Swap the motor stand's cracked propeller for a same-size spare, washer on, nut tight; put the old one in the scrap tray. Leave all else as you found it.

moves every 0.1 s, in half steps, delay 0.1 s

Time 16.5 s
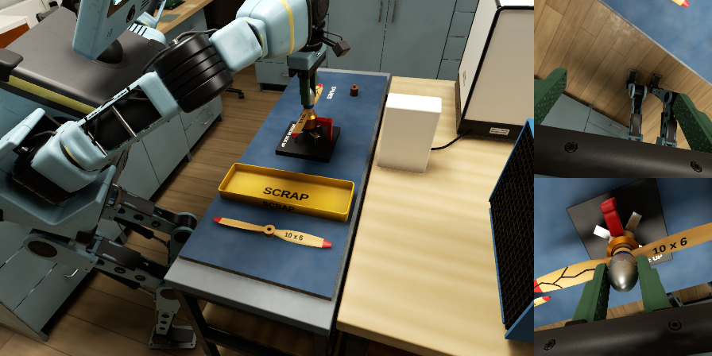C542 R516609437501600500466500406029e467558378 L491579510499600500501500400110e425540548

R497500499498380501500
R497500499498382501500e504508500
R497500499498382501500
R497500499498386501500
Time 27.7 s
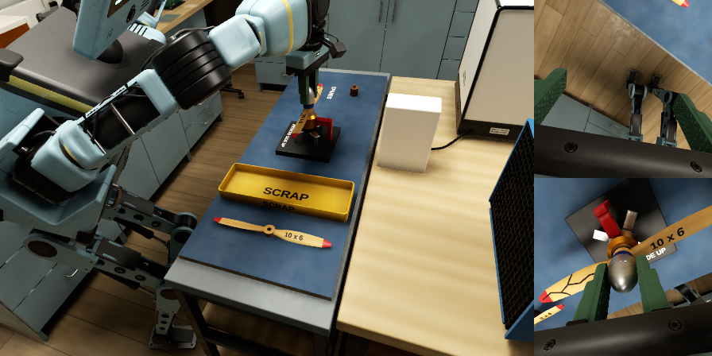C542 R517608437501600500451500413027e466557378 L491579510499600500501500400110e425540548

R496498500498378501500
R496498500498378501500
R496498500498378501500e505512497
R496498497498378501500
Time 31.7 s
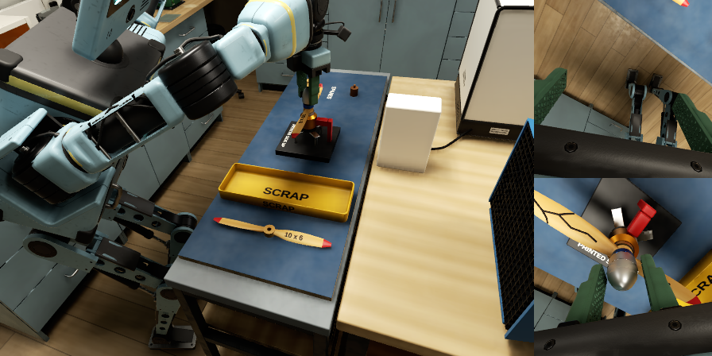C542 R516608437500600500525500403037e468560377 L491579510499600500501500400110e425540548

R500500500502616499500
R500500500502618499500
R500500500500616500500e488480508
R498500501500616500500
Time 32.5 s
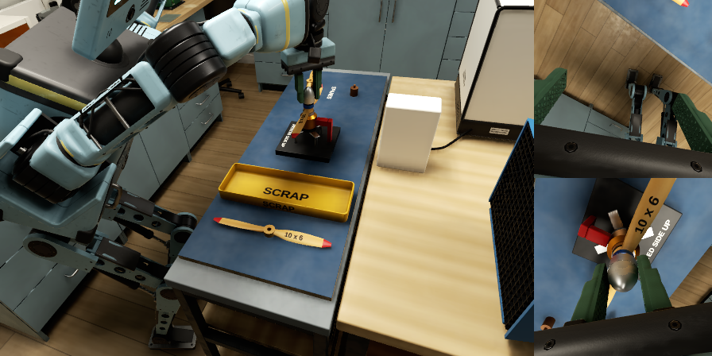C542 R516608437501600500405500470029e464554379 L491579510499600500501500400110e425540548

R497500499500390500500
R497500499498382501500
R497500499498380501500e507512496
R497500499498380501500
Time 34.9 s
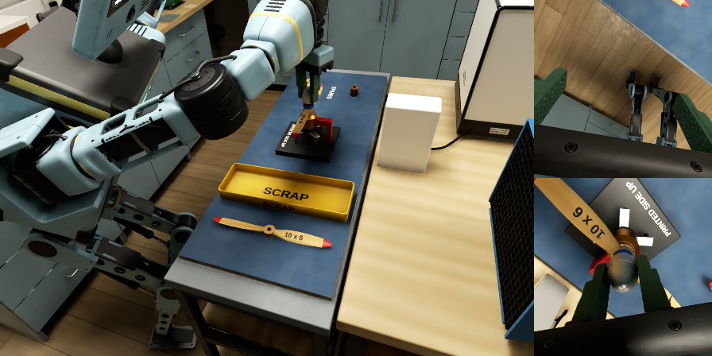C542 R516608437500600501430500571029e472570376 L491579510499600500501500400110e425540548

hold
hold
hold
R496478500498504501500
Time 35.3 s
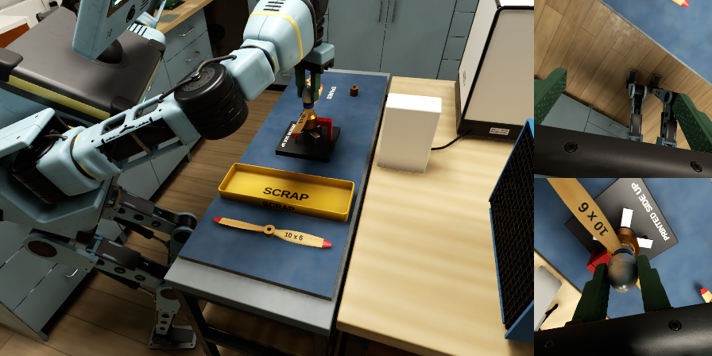C542 R516607437500600501427500568029e472570376 L491579510499600500501500400110e425540548

R491460500498512501500
R479470504500530500500
R468494508500548500500
R462520509500560500500
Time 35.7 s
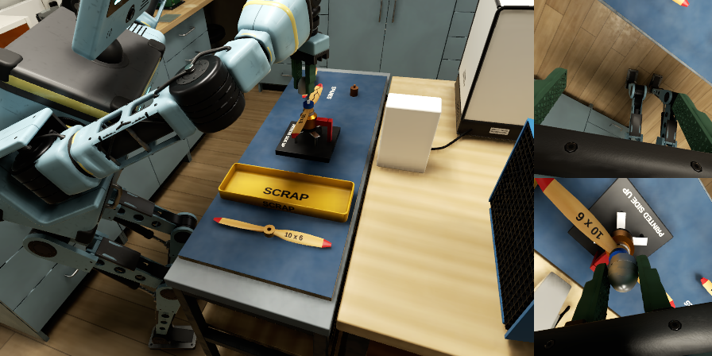C542 R513602438500600500439500579029e471567377 L491579510499600500501500400110e425540548

R456540507502568499500e503504467
R450552508502576499500e503506467
R446556508500582500500e501506472
R446556510501582502500
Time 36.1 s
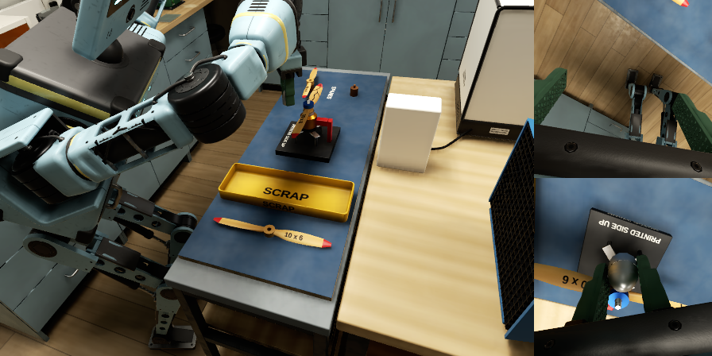C542 R503611439501600500488500599029e471568370 L491579510499600500501500400110e425540548

R449560510501580502500
R456570507501572502500
R464578505502558499500
R477578503502536499500
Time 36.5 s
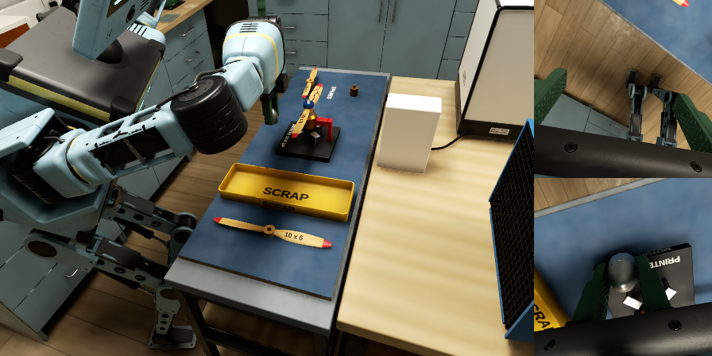C542 R491627441500600500546500589029e472572366 L491579510499600500501500400110e425540548

R489572501500518500500e507524501
R498554501
R499532503
R500516500
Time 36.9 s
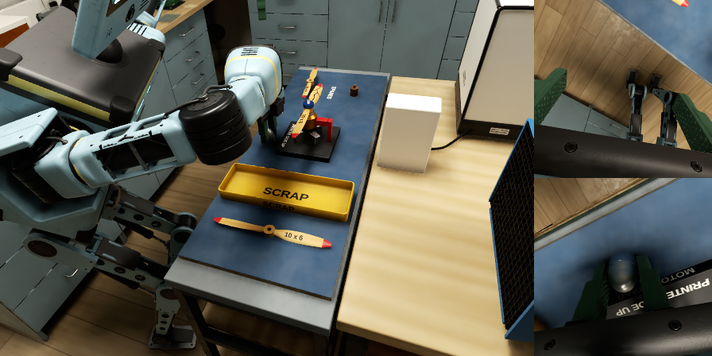C542 R490639442500600500553500585029e473576366 L491579510499600500501500400110e425540548

hold
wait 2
R500502500
R500500500500500500515
hold
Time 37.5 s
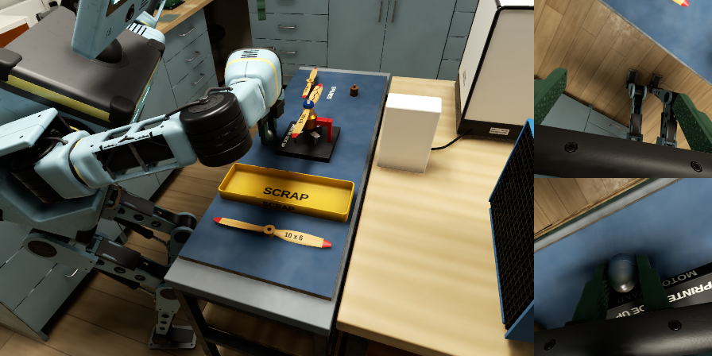C542 R490639442500600500553500585029e474577366 L491579510499600500501500400110e425540548

hold
hold
R500496500
R500476500
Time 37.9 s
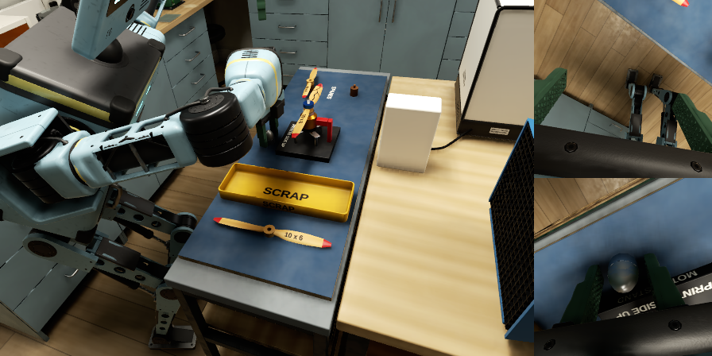C542 R490639442500600500553500585044e474577366 L491579510499600500501500400110e425540548

R500452500
R504428498500504500500
R509412500500512500500
R521406496500530500500
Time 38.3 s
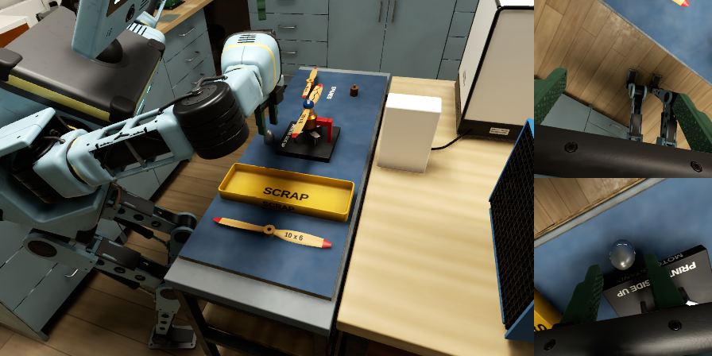C542 R490627441500600500555500583044e472573366 L491579510499600500501500400110e425540548

R533408494500550500500
R544424493500566500500e481454516
R553440493500578500500
R556452491500582500500
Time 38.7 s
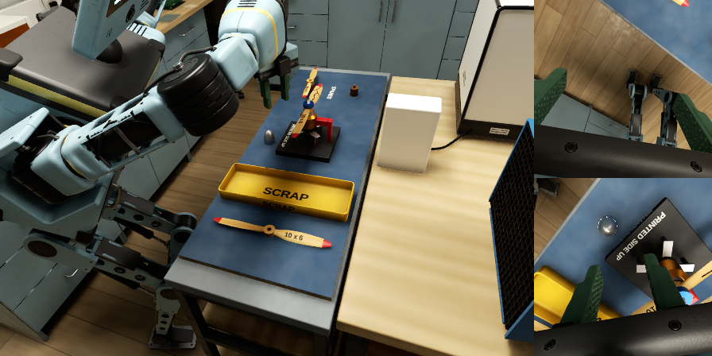C542 R498609440500600500584500554044e469563368 L491579510499600500501500400110e425540548

R556458491500582500500
R552462491500578500500
R547466491499572498500
R541480492499562498500
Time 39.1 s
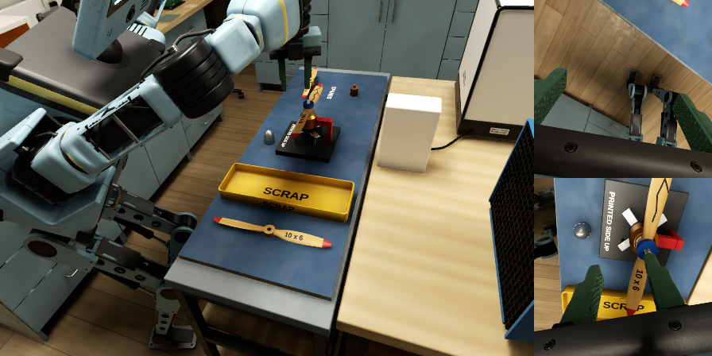C542 R511599438500600500599500489044e467558377 L491579510499600500501500400110e425540548

R533500494499548498500
R519522497502528499500
R508530498502510499500
R502522499
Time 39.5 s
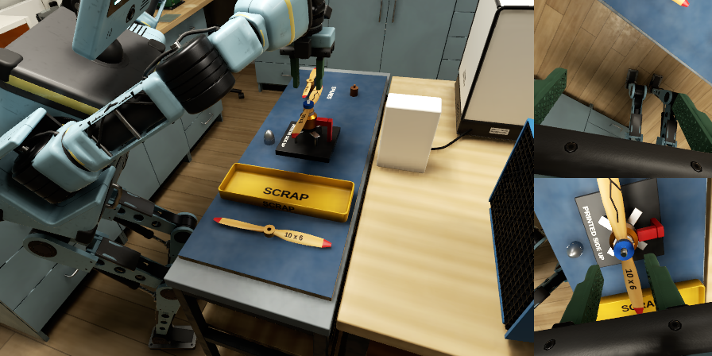C542 R516601437500600500594500466044e467559379 L491579510499600500501500400110e425540548

hold
hold
hold
R502518499
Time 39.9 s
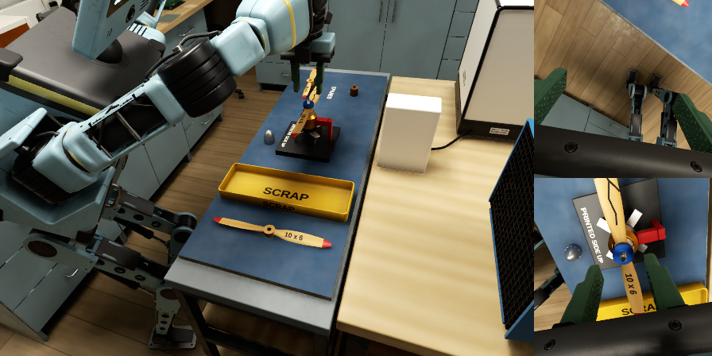C542 R516603437500600500594500466044e468561378 L491579510499600500501500400110e425540548

R502534499500502500500
R502538499
R500532500
R500524500
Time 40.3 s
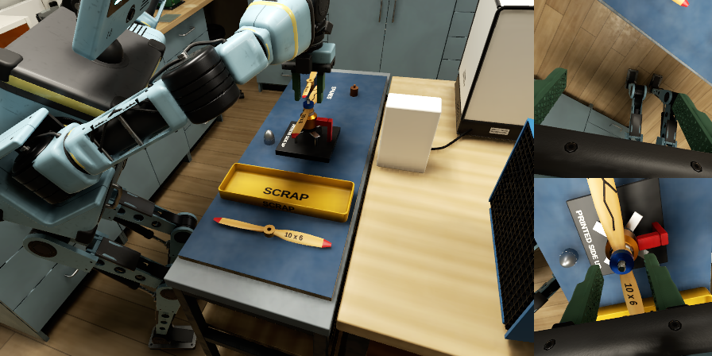C542 R516609437500600500594500465044e469563376 L491579510499600500501500400110e425540548

R500514500
R500506500
hold
hold
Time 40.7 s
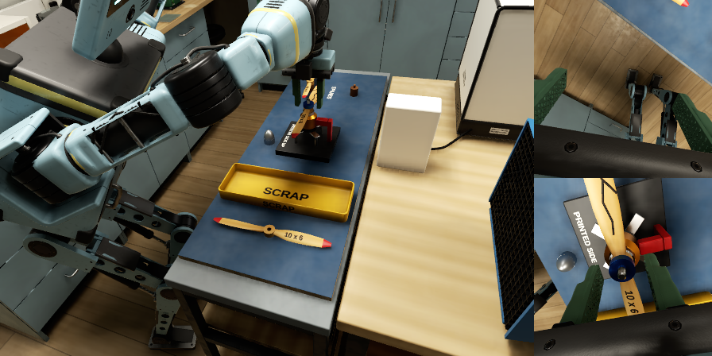C542 R516612437500600500594500465044e470564376 L491579510499600500501500400110e425540548

R500500500500500500460
R500500500500500500460
R500500500500500500466
hold
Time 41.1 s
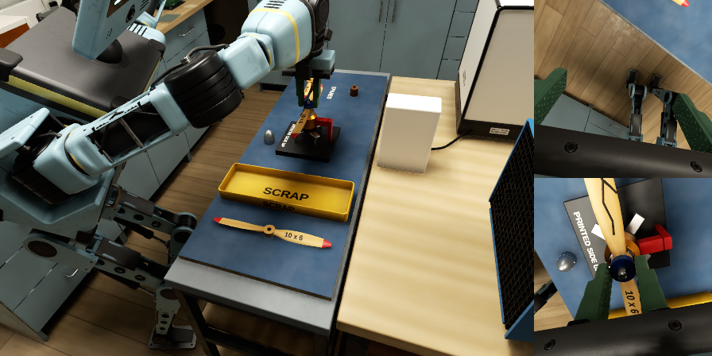C542 R516612437500600500594500465025e470564376 L491579510499600500501500400110e425540548

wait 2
R500478500
R500458500
R501444497
R503448492
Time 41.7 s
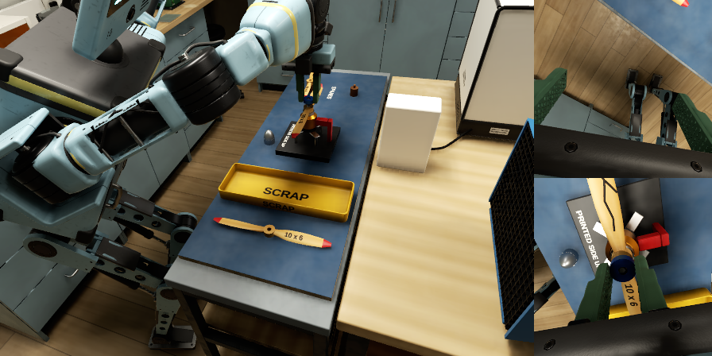C542 R516608437500600500594500465025e469563377 L491579510499600500501500400110e425540548

R507476478e492482493
R514510461e501496472
R521536444
R524552433
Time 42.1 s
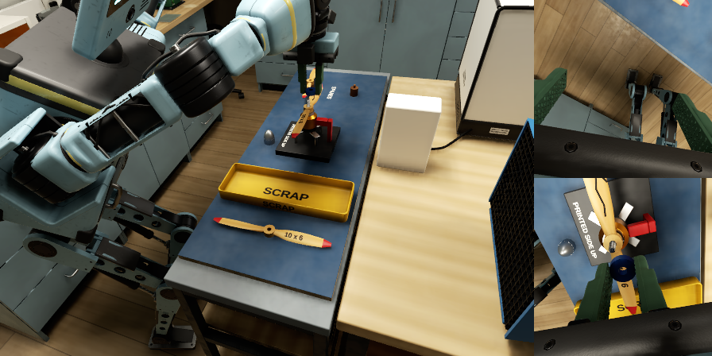C542 R518602433500600500594500465025e468560375 L491579510499600500501500400110e425540548

R525560431
R525560431
R525560431
R523560436
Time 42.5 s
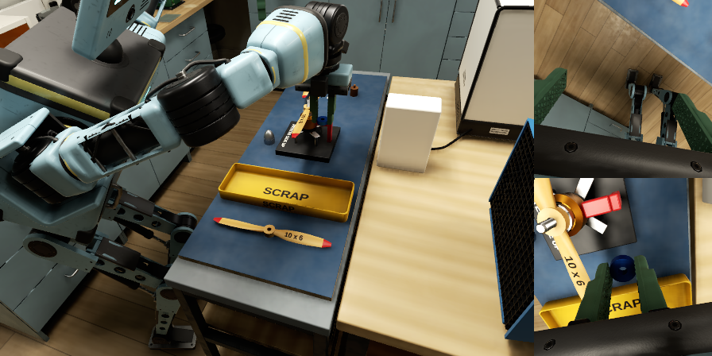C542 R524615418500600500594500465025e470566362 L491579510499600500501500400110e425540548

R516564453
R509570470
R504570487
R503562496
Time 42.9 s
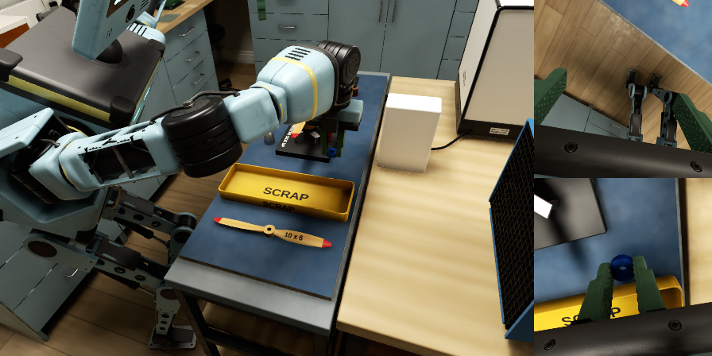C542 R527629407500600500594500465022e471573353 L491579510499600500501500400110e425540548

R500548500
R500532500
R500514500
R500504500
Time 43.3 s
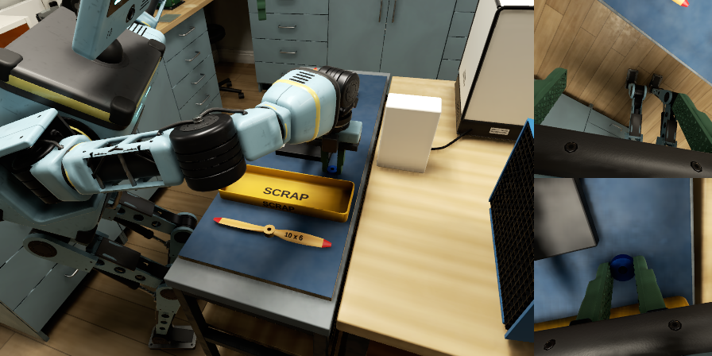C542 R527640406500600500594500465023e472578352 L491579510499600500501500400110e425540548

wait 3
R500502500
R500504500
R500504500
R500500500
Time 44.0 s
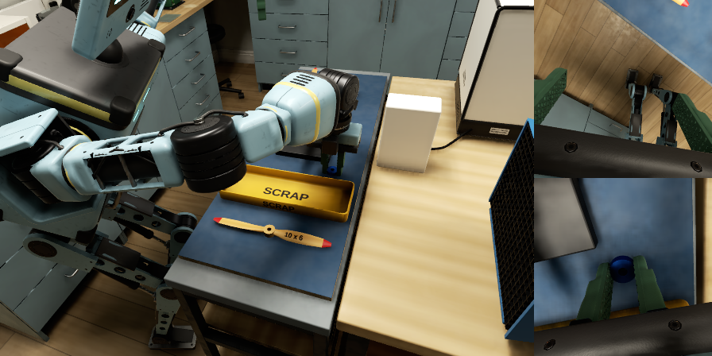C542 R527641406500600500594500465023e472579352 L491579510499600500501500400110e425540548

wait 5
R500500500500500500521
hold
hold
hold
R500496500
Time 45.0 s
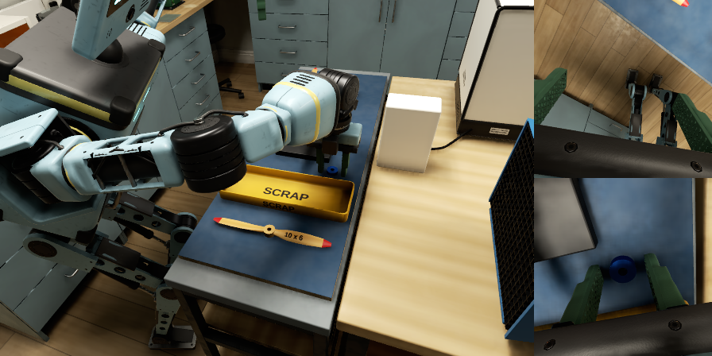C542 R528641406500600500594500465044e472579352 L491579510499600500501500400110e425540548

R500476500
R501452502
R498428505
R495414512
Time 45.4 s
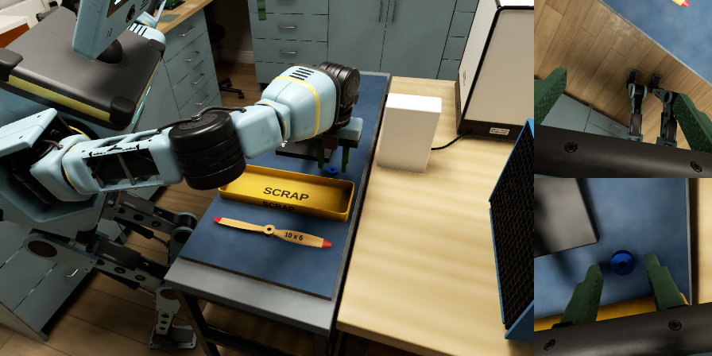C542 R528635406500600500594500465044e471576353 L491579510499600500501500400110e425540548

R490412528
R484416544
R478426558
R474436572
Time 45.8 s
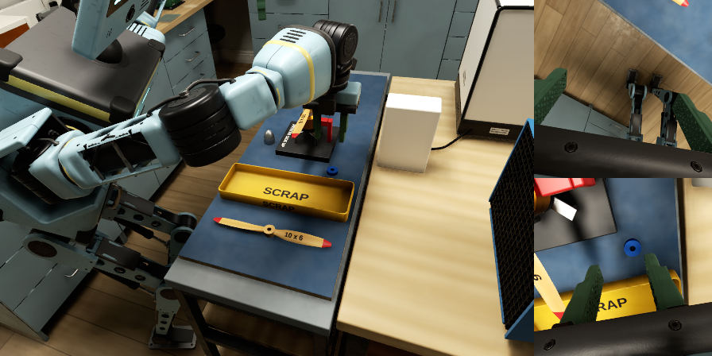C542 R525617412500600500594500465044e470568358 L491579510499600500501500400110e425540548

R472448580
R472458580
R476464571
R481476555
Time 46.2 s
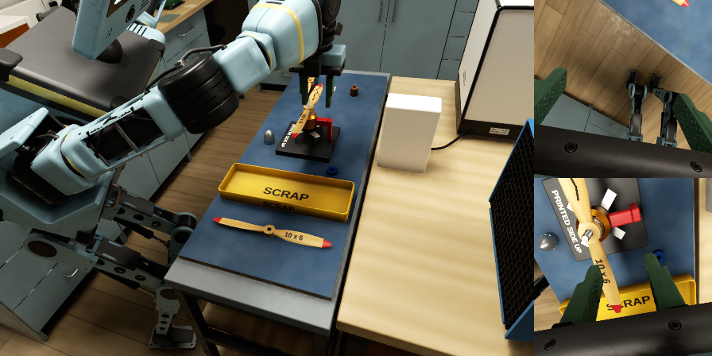C542 R519603431500600500594500465044e468562374 L491579510499600500501500400110e425540548

R488500533e496492527
R494516514
R498514505
hold
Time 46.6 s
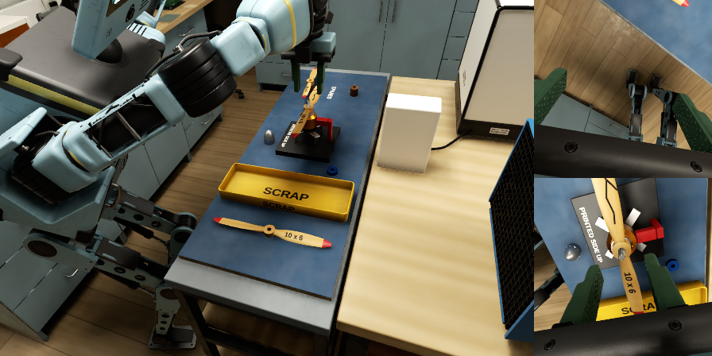C542 R516603437500600500594500465044e468561378 L491579510499600500501500400110e425540548

hold
R500502500
R499520498
R499538498
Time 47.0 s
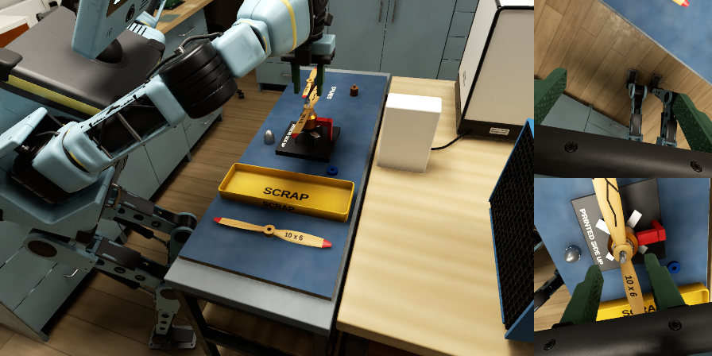C542 R516604437500600500594500465044e468561378 L491579510499600500501500400110e425540548

R500544500
R500540500
R502528499
R500518500
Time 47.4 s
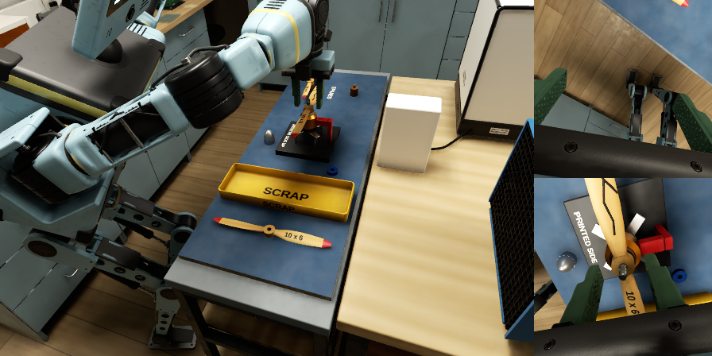C542 R516614437500600500594500465044e470565375 L491579510499600500501500400110e425540548

R500508500
hold
hold
R500500500500500500460
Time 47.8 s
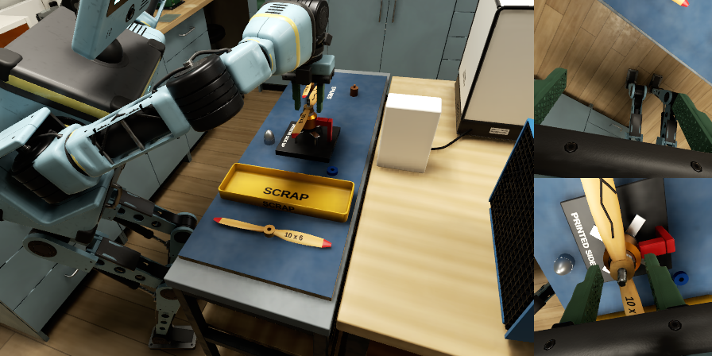C542 R516615437500600500594500465044e470566375 L491579510499600500501500400110e425540548

R500500500500500500460
R500500500500500500464
hold
hold
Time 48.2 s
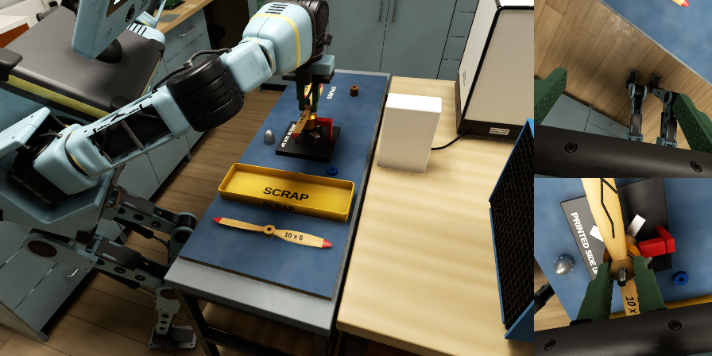C542 R516615437500600500594500465023e470566375 L491579510499600500501500400110e425540548

hold
R500476500
R498452501
R498436501
R498438496498502501500
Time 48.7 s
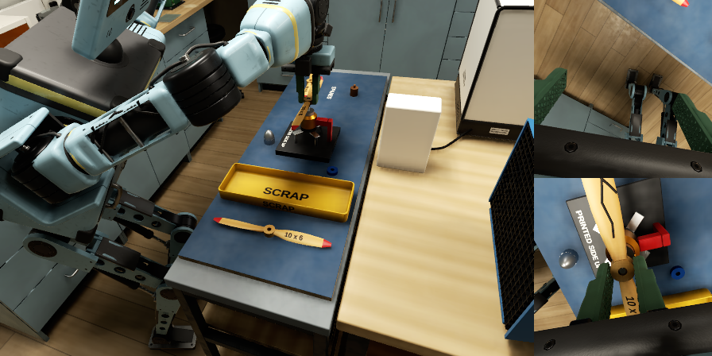C542 R516608437500600500594500465023e469564376 L491579510499600500501500400110e425540548

R494456480500516500500
R486482464500534500500
R481510447500550500500
R477532433500560500500e491490417
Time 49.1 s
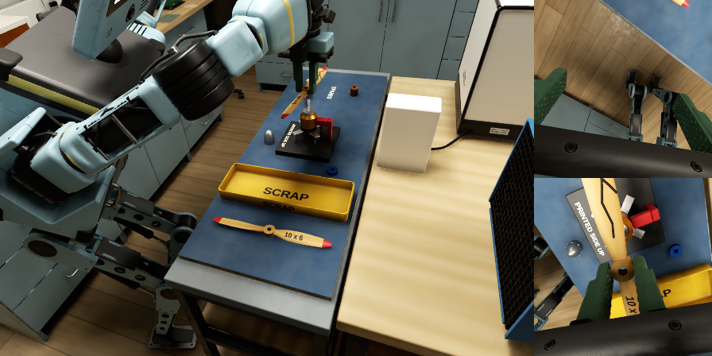C542 R514601432500600500586500449023e467559373 L491579510499600500501500400110e425540548

R473544422500570500500e485492406
R468546415501578502500e481498402
R468548411501582502500e476498405
R468550413500582500500
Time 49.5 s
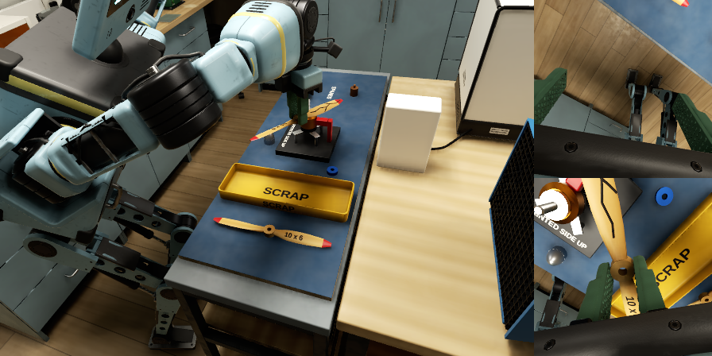C542 R508610414500600500547500412023e464558353 L491579510499600500501500400110e425540548

R468550415500580500500e473518413
R468548415500578500500e472528415
R473542426500570500500
R479534441500556500500e478524444
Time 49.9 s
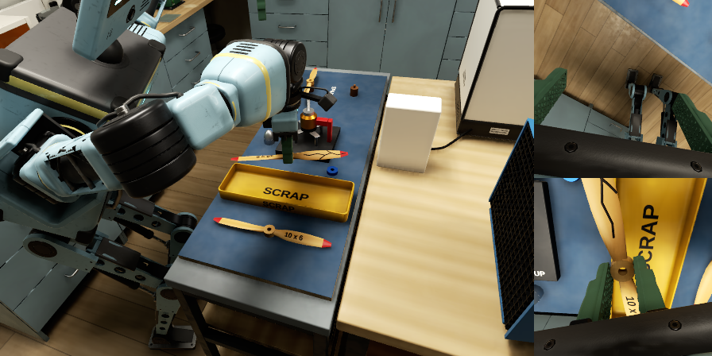C542 R501621396501600500489500401023e458561333 L491579510499600500501500400110e425540548

R486534464500534500500e492532463
R494534485499516503500e502530481
R499522494e503512496
Re500500500
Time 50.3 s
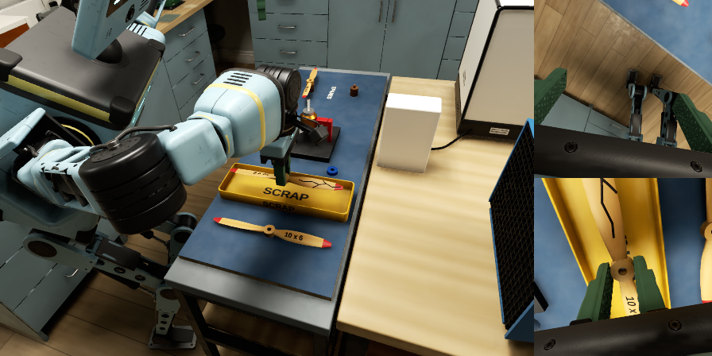C542 R499628389499600500467500406023e455567325 L491579510499600500501500400110e425540548

hold
hold
R502520504
R503540505501500497500
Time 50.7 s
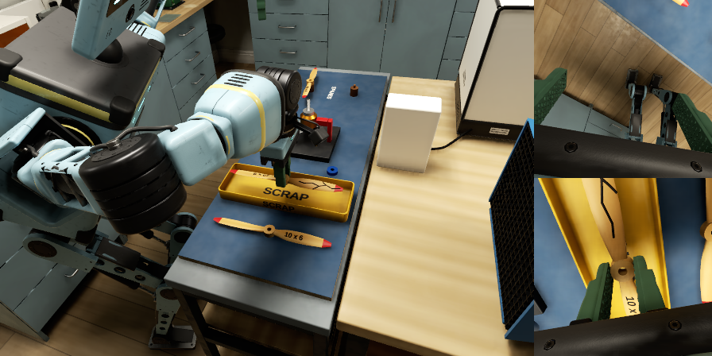C542 R499629389500600500467500406023e455567325 L491579510499600500501500400110e425540548

R502546504
R502540499
R502530499
R500518500
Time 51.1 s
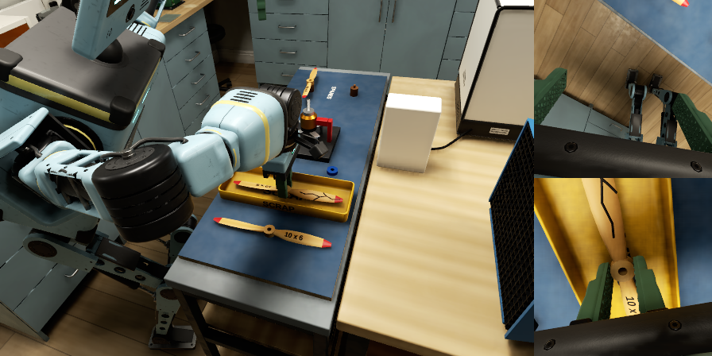C542 R499638389501600500467500406023e457570325 L491579510499600500501500400110e425540548

R500508500
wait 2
R500504500
R500502500501500502521
hold
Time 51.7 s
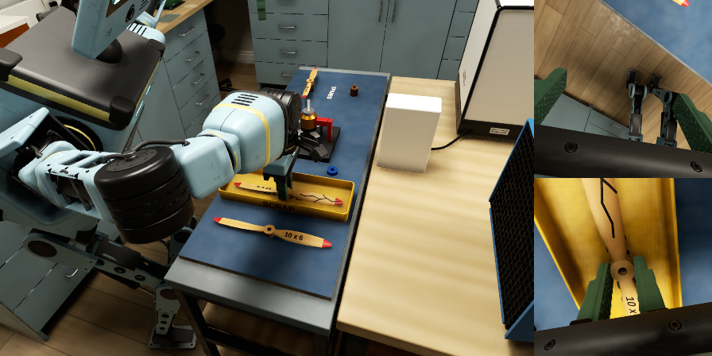C542 R499639389501600500467500406023e457571325 L491579510499600500501500400110e425540548

hold
hold
R500496500
R500480500
